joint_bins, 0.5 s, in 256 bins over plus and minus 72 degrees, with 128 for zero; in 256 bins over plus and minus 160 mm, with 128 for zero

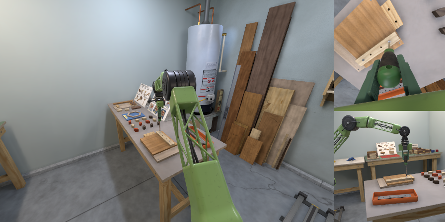R joints -3 44 64 0 72 -88, 1023 51 215, 0 0 -100, 100 3 0, 33. Torso joints 552. Base. Camera 31 177 670, 91 -17 -38, -19 -98 0

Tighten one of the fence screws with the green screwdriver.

128 128 129 128 126 130 58 128 128 128 128
